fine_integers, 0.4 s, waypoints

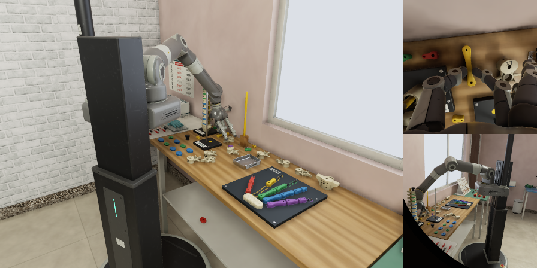R 733 22 29, 13 -15 -98, -55 -83 6, 9, tips 0 -17 176, 30 116 164, 0 15 178, -30 116 164. Base. Camera -665 -705 644, 78 50 -37, 54 -84 0
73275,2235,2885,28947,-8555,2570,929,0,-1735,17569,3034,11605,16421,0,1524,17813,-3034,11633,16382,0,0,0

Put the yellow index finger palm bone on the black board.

73233,2237,3916,28940,-8548,2570,0,0,-1425,17554,3034,11348,16555,0,1185,17687,-3034,11341,16598,-3,0,3
